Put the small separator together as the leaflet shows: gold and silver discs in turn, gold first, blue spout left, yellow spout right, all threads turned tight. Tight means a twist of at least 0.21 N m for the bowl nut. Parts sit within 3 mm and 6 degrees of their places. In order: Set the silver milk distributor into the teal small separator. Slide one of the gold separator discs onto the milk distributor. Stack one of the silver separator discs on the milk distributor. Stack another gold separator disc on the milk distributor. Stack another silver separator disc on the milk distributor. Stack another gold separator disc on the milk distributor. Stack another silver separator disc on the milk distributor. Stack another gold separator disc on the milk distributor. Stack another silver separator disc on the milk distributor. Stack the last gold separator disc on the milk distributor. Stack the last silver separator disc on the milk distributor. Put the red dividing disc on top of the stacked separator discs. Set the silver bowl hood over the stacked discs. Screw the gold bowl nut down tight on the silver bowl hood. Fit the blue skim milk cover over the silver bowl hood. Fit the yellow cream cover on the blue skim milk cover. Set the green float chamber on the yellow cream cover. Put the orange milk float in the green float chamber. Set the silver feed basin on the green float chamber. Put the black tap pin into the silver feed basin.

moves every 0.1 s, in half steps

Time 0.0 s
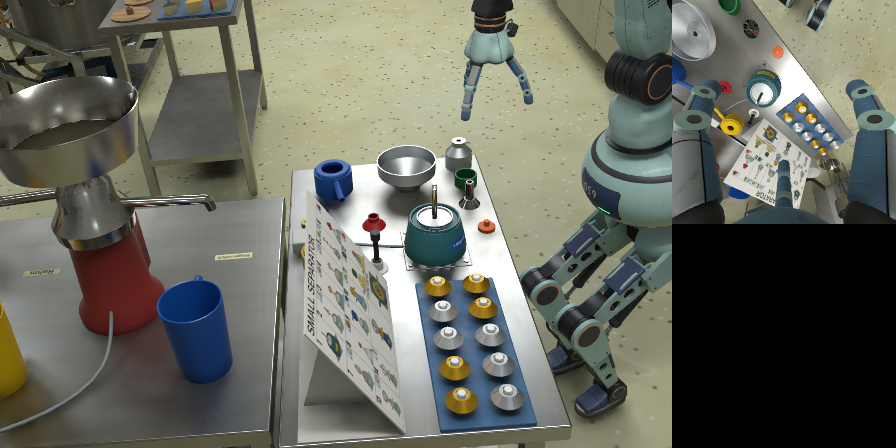C535 R564671594500600500536500407142t500418647i571541647m429541647e639597636

hold
B502502498
B506506494
B511511488
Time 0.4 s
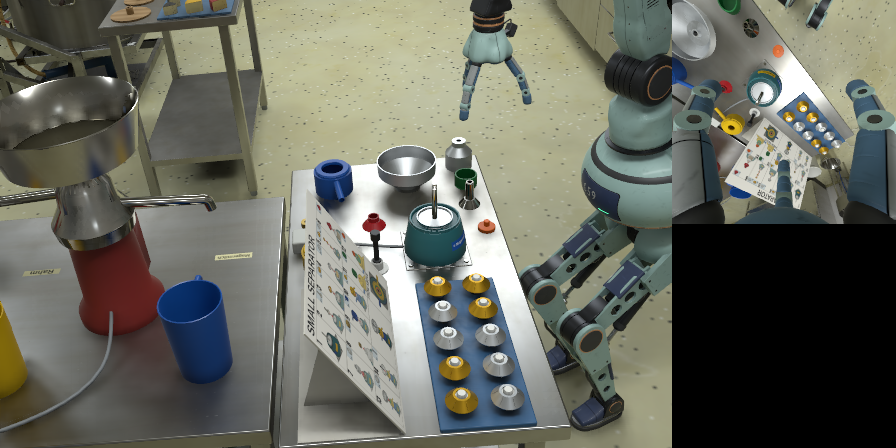C535 R563670593500600500535500406142t500418647i571541647m429541647e639597635

B517517483
B523522477
B528527473
B531530469
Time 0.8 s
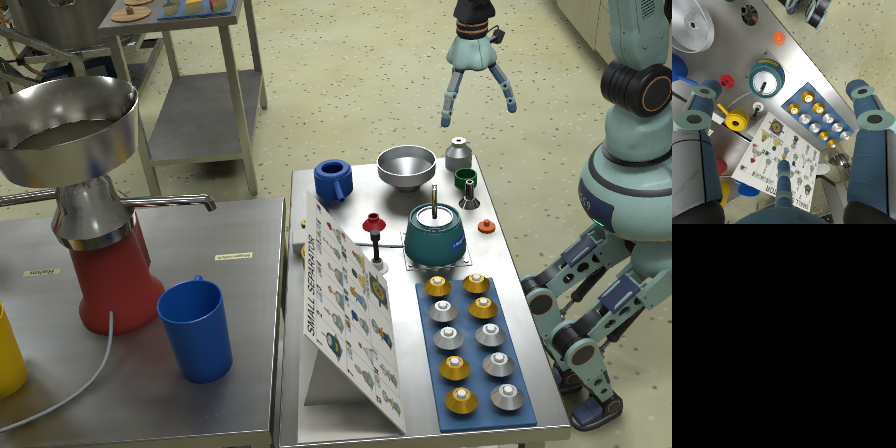C535 R553671587500600500528500404142t500418647i571541647m429541647e633597624

B534532466
B535534464
B536535464
B536534464
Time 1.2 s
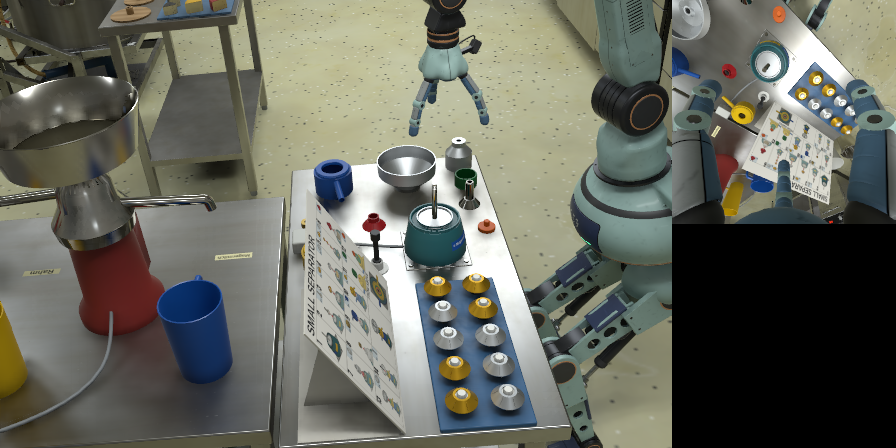C535 R538671578500600500517500401142t500418647i571541647m429541647e621597607

B534532465
B532530468
B529528471
B525524475
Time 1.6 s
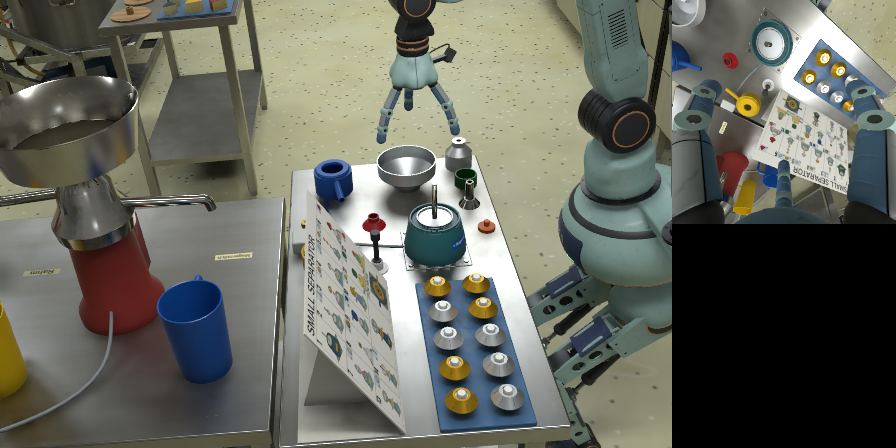C535 R524671572500600500508500400142t500418647i571541647m429541647e609597593

B520519480
B514514485
B508509491
hold
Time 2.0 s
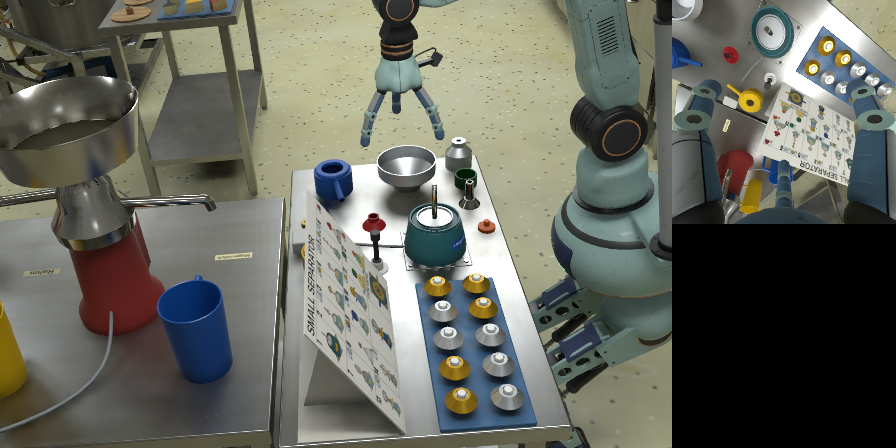C535 R518671570500600500504500400142t500418647i571541647m429541647e603597586

hold
hold
hold
hold
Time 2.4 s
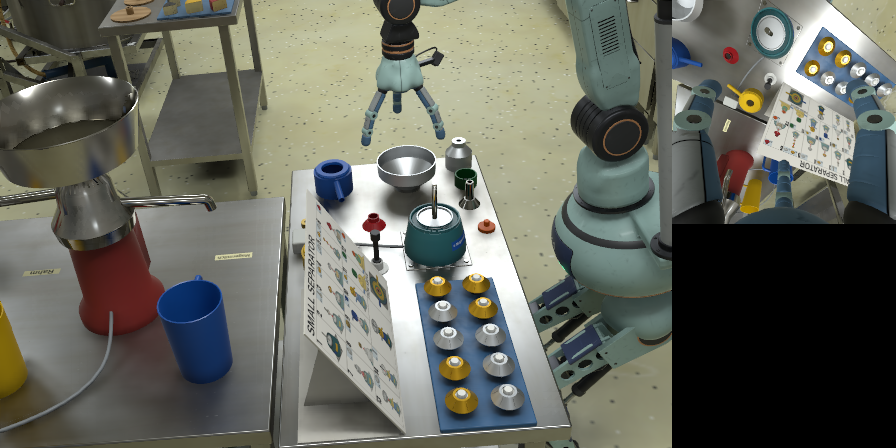C535 R518671571500600500504500400142t500418647i571541647m429541647e603597586

E501503
E508516
E517533
E521541
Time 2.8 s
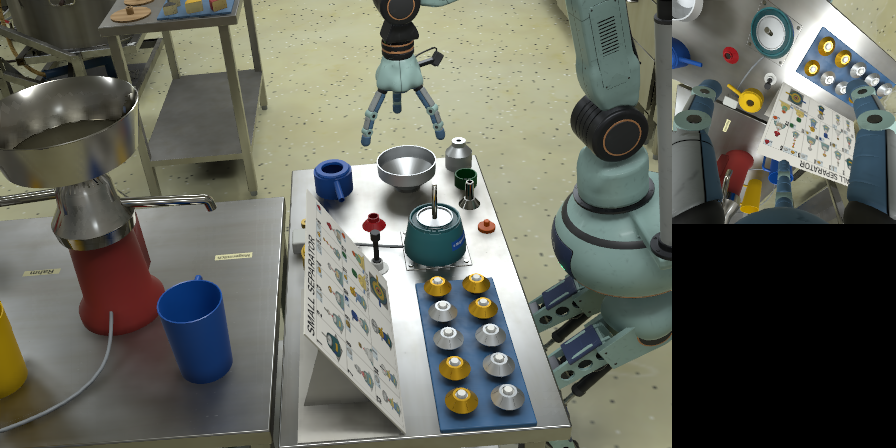C535 R518671571500600500504500400142t500418647i571541647m429541647e603597586

E516532
hold
hold
hold
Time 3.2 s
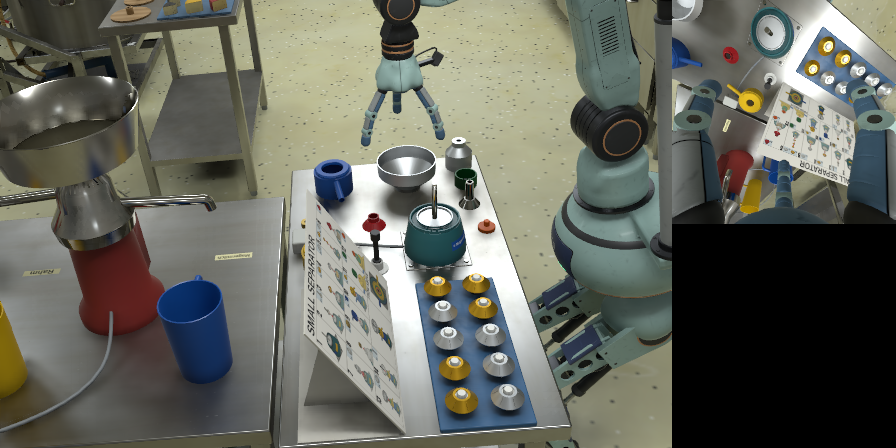C535 R518671571500600500504500400142t500418647i571541647m429541647e603597586

hold
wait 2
R505496507500502500500t500505500i495497500m505497500
R513498520500504500500t500512500i490494500m510494500
R529518542500508500500i490494500m510494500
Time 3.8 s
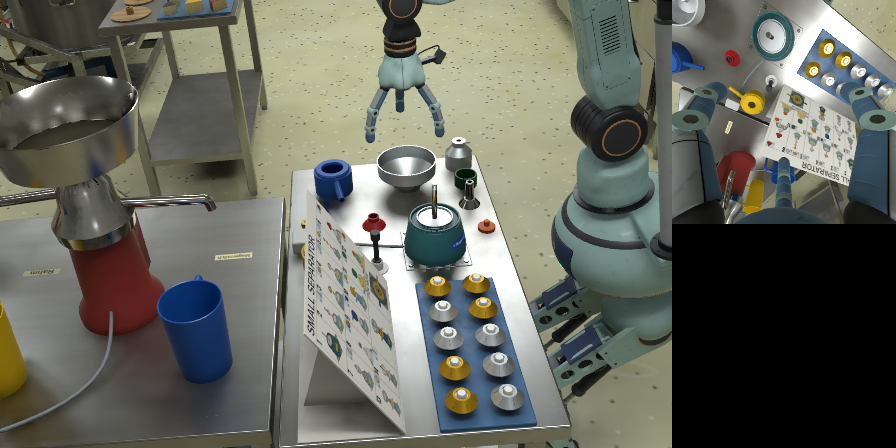C535 R520671574500600500502500400131t500426647i564537647m436537647e605596587

R543544562500512500500t500510499i491495499m509495499
R548558573500516500500t500506500i491495500m509495500
R551560577500518500500t500505500i490495500m510495500
R553560576502520500500t500505500i490494500m510494500
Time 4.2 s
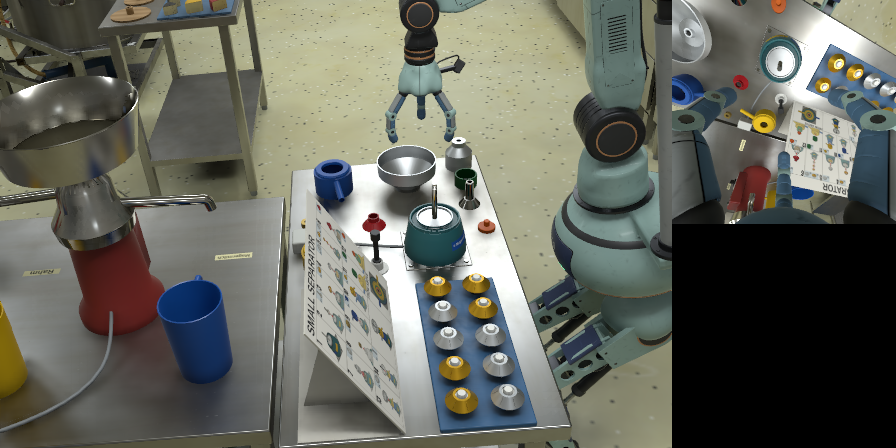C535 R531683589500600499489499401109t500435647i553531647m447531647e613595587

R553560576502522500500t500507500i490494500m510494500
R551560577502524500500t500508500i490494500m510494500
R551558577502524500500t500508500i490494500m510494500
R551560577502526498500t500508500i490494500m510494500
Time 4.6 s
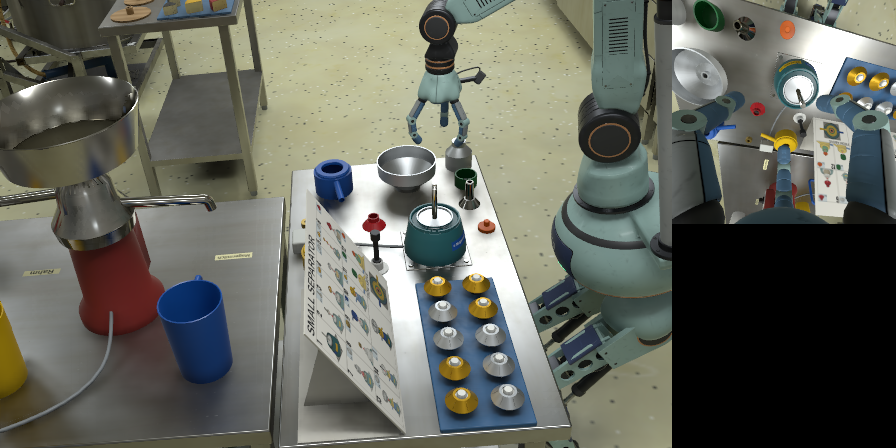C535 R542696606499600499472499404084t500444647i541524647m459524647e617594585

R551560575502526498500t500508500i490494500m510494500
R551560575502524500500t500509500i489494500m511494500
R551560577502524500500t500510500i489494500m511494500
R548564573502524500500t500512500i489494500m511494500
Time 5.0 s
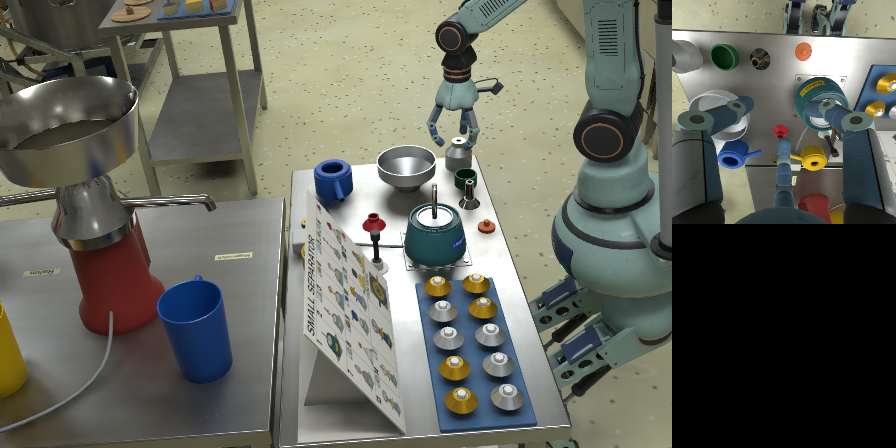C535 R553710623500600499454499411058t500455647i529517647m471517647e612595585

R546570570502524500500t500512500i495497500m505497500
R540580560502522500500t500512500i495497500m505497500
R532590549502520498500t500512500i496498500m504498500
R522596535502516498500t500503499i494497498m506497498
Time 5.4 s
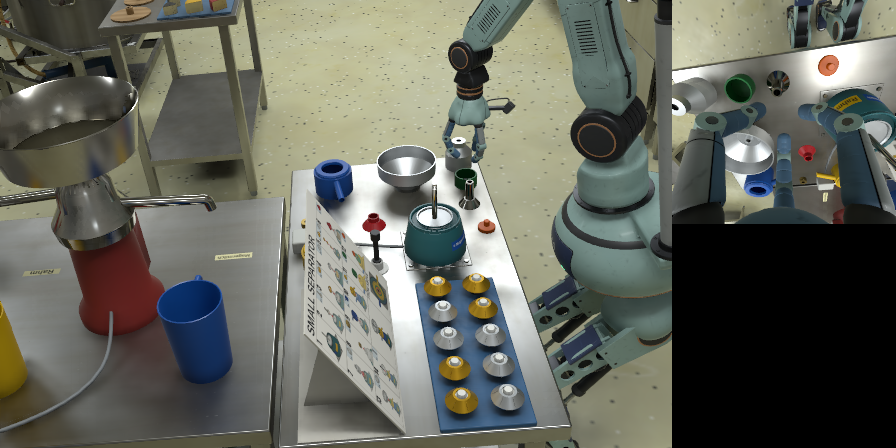C535 R561728635500600499441499420039t500470647i523513647m477513647e600597593

R512594522502514500500t500513495i481489491m519489491
R506572511502510500500t500504499i495497498m505497498
R503546504t500516495i485491492m515491492
R502522500502502502500t500498503i510505505m490505505
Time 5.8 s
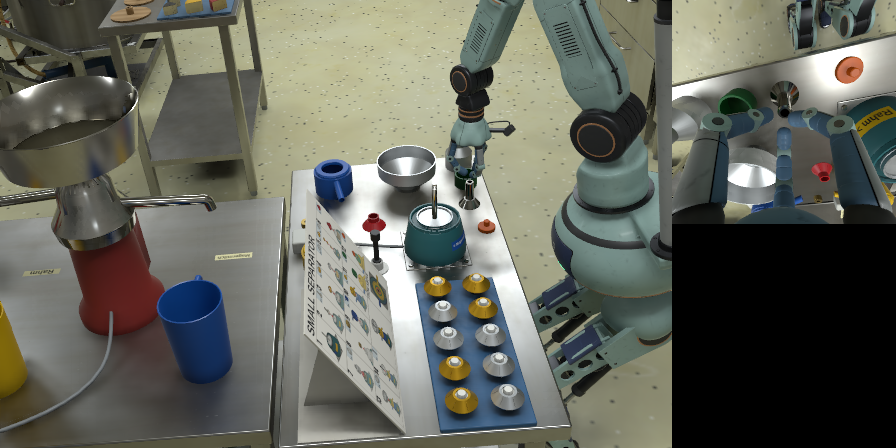C535 R562742637501600500436500423012t500481643i510506641m490506641e589603604

Rt500497502
R500500498500500500500
hold
hold
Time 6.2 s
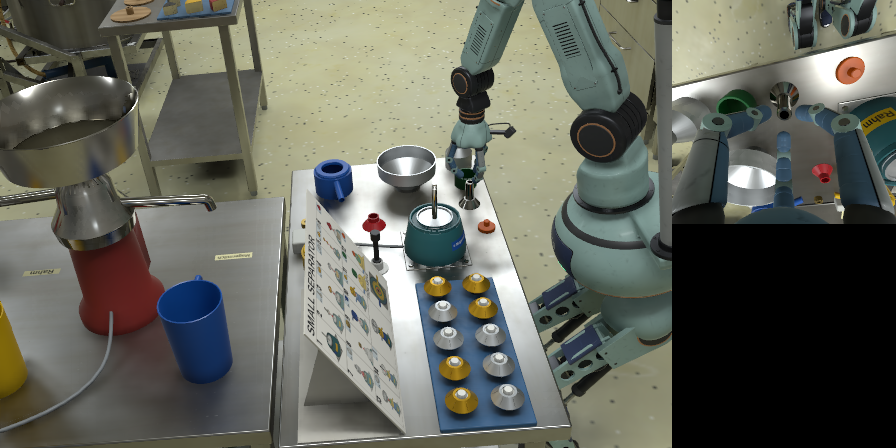C535 R562742637500600500436500423033t500475646i521512647m479512647e588603604

Ri501501500m499501500
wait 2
R498512502
R496528503
R496544503
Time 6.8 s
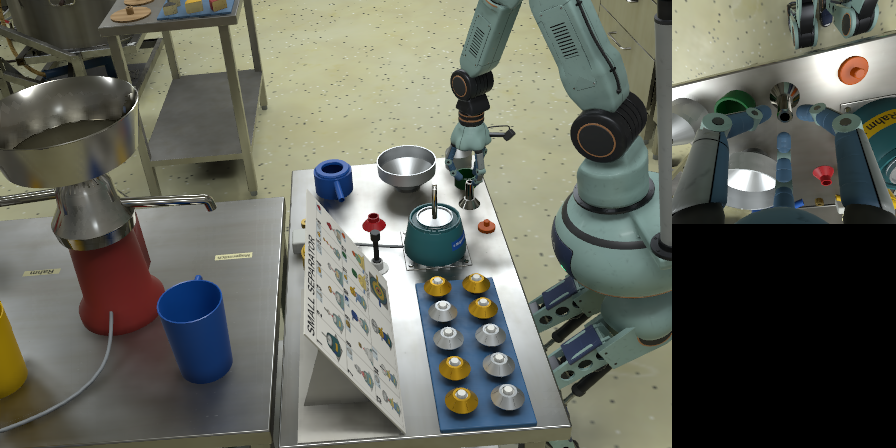C535 R562745637500600500436500423034t500475646i522512647m478512647e586605606

R498550500
R500540500
R502526500
R502512500
